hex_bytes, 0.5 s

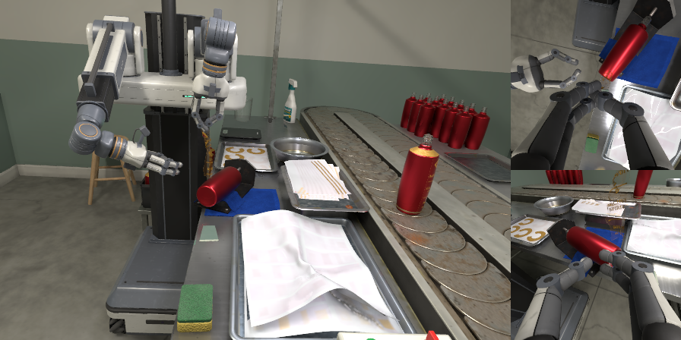R -212 376 897, 84 40 37, 41 -1 -91, 10, tips 0 -14 146, 12 13 147, -12 13 146. L -125 247 884, -18 97 15, 97 14 20, 0, tips 0 -1 143, 12 0 146, -12 5 144. Camera 529, 3 38 92, 100 -7 0

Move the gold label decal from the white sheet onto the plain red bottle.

800800800800800800EA88008008008008008008008008007FC82E81880080437BFFF800800800800800800800800800
